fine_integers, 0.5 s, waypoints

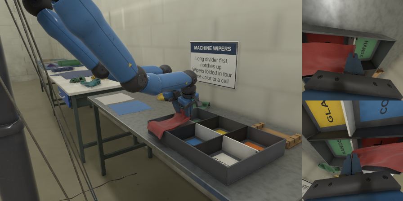R 664 -34 114, 27 31 -91, -96 1 -29, 6. L 662 44 113, 27 -16 -95, 96 -1 28, 3. Base. Camera -44 -847 512, 49 82 -29, 85 -53 -5
66362,-3421,11403,-19591,18844,222,599,66229,4450,11330,20314,19709,1279,277,0,0,0

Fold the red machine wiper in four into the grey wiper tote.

68438,-3262,11105,-19634,18931,388,39,68333,4872,11016,20331,19903,1029,44,2,4,-1
